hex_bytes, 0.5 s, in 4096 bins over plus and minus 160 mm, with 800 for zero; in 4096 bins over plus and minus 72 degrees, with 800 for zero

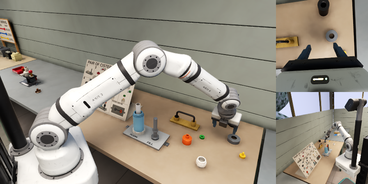R 392 588 701, 23 92 33, 81 1 -59, 78. Base. Camera 679, -1 48 88, 100 3 0

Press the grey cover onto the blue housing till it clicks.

912A1DA627D48608594B1800800800
